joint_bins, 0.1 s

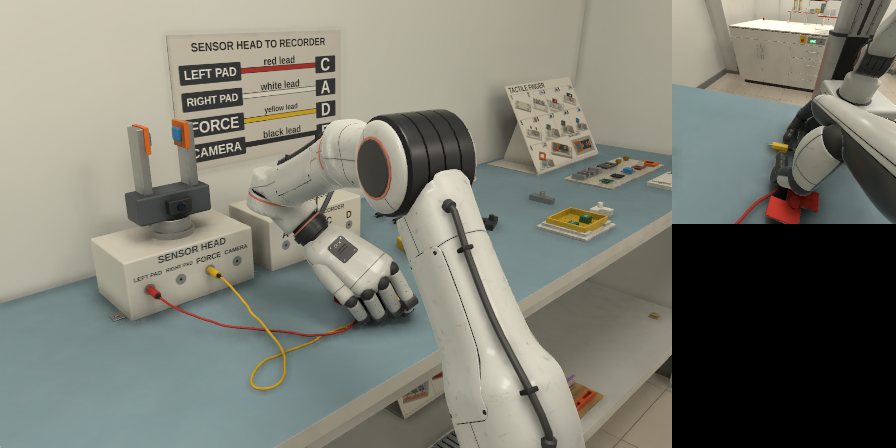R joints 29 31 84 -75 126 141, 413 -391 -2, -17 -48 -86, -94 34 0, 10, tips 25 44 154, 25 89 156, 9 62 105, -14 57 94, -30 55 85. Torso joints 356. Base. Camera 9 413 488, 51 -79 -35, -84 -54 -1

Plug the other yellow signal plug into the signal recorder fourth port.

128 128 128 128 128 128 11 128 130 128 128 126 128 128 128 128 128 128 128 128 128 128 128 128 128 128
